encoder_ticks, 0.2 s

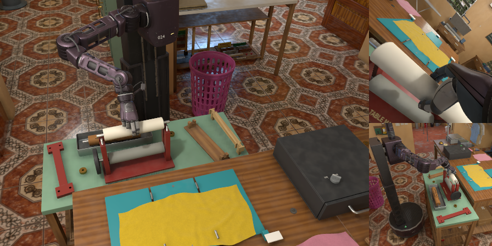R joints 71 83 -86 114 48 -56 63, 461 -379 212, 0 -1 -100, 95 -30 1, 40, tips 13 13 104, 20 66 105, 5 66 105, -8 36 47, -18 35 43. Torso joints 742. Base. Camera 1332 -777 1080, -60 45 -66, 58 81 2
2858,2993,1064,3342,2589,1411,2763,40,13,13,104,20,66,105,5,66,105,-8,36,47,-18,35,43,742,0,0,2048

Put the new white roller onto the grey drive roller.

2843,2988,1058,3338,2569,1425,2779,25,16,51,90,18,46,100,4,47,99,-8,36,47,-18,35,43,742,0,0,2048
